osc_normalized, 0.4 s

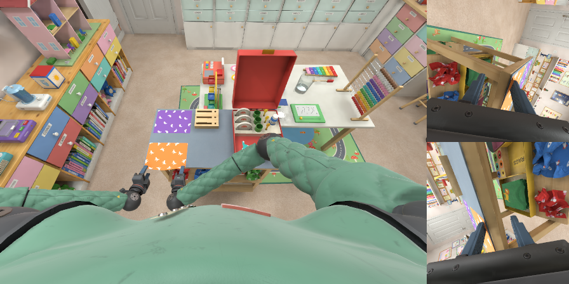R 440 177 745, 88 -1 -48, -48 1 -88, 49. L 441 389 745, 88 -1 -48, 48 0 88, 49. Base. Head 0 60. Camera 123 5 1653, 49 0 -87, 0 -100 0

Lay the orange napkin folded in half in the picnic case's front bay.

[0.023, 0.005, 0.051, -0.006, -0.009, 0.010, 0.50, 0.031, -0.005, 0.052, -0.002, -0.007, 0.001, 0.48, 0.000, 0.000, 0.000, 0.000, 0.000]
